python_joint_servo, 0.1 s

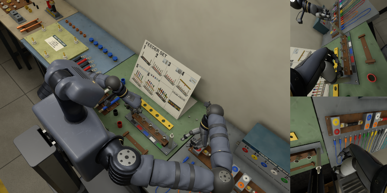R joints 77 54 -86 95 100 -104 93, 414 -252 960, -70 47 -53, 19 -60 -78, 19, tips 15 23 124, 15 70 125, 7 43 74, -10 40 66, -21 39 60. L joints 34 44 -54 135 49 -73 1, 370 73 924, 11 5 -99, -37 93 1, 1, tips 18 -34 106, 18 -58 108, 7 -44 67, -10 -42 60, -22 -41 55. Torso joints 729. Base. Camera -94 -491 2027, 42 43 -80, 72 -70 0
right.servo_j([1.342, 0.936, -1.494, 1.657, 1.747, -1.815, 1.619])
right.gripper.move(0.019)
right.move_thumb(0.015, 0.023, 0.124)
right.move_index(0.015, 0.070, 0.125)
right.move_middle(0.007, 0.043, 0.074)
right.move_ring(-0.010, 0.040, 0.066)
right.move_little(-0.021, 0.039, 0.060)
left.servo_j([0.593, 0.770, -0.939, 2.354, 0.849, -1.267, 0.025])
left.gripper.move(0.001)
left.move_thumb(0.018, -0.034, 0.106)
left.move_index(0.018, -0.058, 0.108)
left.move_middle(0.007, -0.044, 0.067)
left.move_ring(-0.010, -0.042, 0.060)
left.move_little(-0.022, -0.041, 0.055)
torso.move(0.729)
base.move(0.000, 0.000, 0.000)

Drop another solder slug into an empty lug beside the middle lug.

right.servo_j([1.342, 0.937, -1.493, 1.659, 1.748, -1.815, 1.621])
right.move_index(0.015, 0.071, 0.125)
left.servo_j([0.607, 0.614, -0.973, 2.273, 0.667, -1.351, 0.191])
left.gripper.move(0.000)
left.move_thumb(0.018, -0.037, 0.106)
left.move_index(0.019, -0.056, 0.107)
left.move_middle(0.007, -0.044, 0.068)
left.move_little(-0.021, -0.040, 0.054)
